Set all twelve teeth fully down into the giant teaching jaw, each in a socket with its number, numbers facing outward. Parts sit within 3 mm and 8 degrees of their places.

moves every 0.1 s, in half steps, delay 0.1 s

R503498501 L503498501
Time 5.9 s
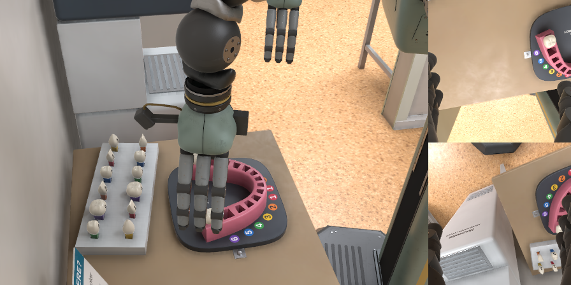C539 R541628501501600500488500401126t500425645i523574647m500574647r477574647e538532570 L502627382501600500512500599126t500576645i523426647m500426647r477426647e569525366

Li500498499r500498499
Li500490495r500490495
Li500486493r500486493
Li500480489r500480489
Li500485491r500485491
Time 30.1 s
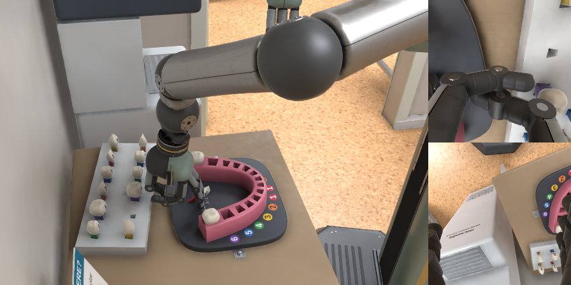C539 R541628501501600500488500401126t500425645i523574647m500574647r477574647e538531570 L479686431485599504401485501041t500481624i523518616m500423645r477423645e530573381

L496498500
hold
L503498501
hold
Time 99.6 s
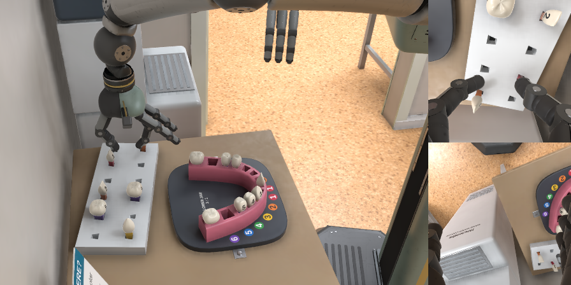C539 R541628501501600500488500401126t500425645i523574647m500574647r477574647e538532570 L456670457501600500401501489033t500526645i523397629m500475647r477398629e513562419

L452516526499548503500e492548585
L473508513499528503500e502536558
L491504504501512502500
hold
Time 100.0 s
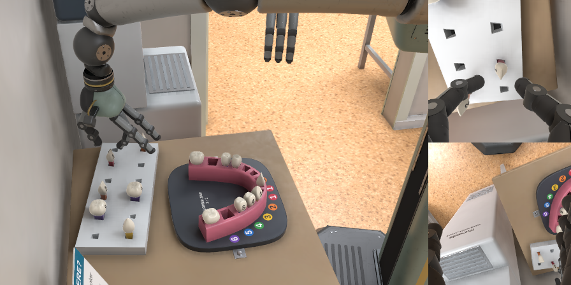C539 R541628501501600500488500401126t500425645i523574647m500574647r477574647e538531570 L446673463501600500402501520033t500526645i523397629m500475647r477397629e512572435

L504498498
hold
L503500501
L504508498498496501500
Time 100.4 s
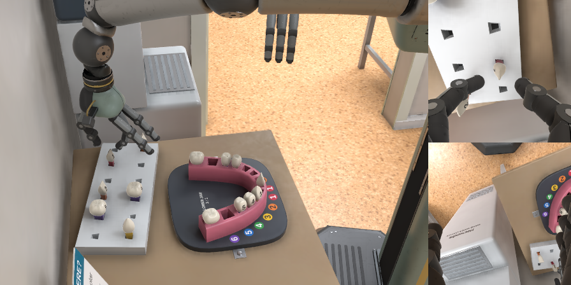C539 R541628501501600500488500401126t500425645i523574647m500574647r477574647e538531570 L446673463500600500402500520033t500526645i523397629m500475647r477397629e512572436

L504518498498492501500
L504526498500490500500
L504530498500492500500
L504526498
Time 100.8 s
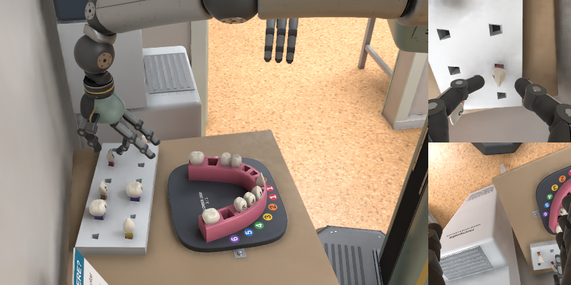C539 R541628501501600500488500401126t500425645i523574647m500574647r477574647e538531570 L446678462500600500401500515033t500526645i523397629m500475647r477397629e512575437

L504518500
L506508500
L506504500
L504500498
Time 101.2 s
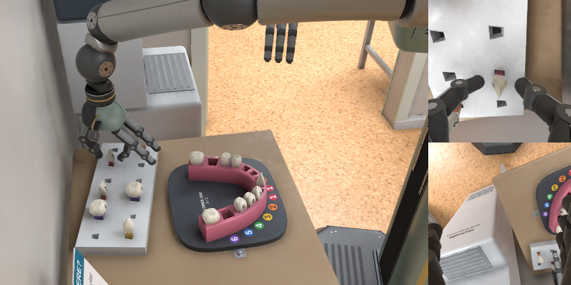C539 R541628501501600500488500401126t500425645i523574647m500574647r477574647e538531570 L446682462500600500401500514033t500526645i523397629m500475647r477397629e512579439

hold
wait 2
L504496500t500496500m500504500
L505494502t500494500m500506500
Lm500506500
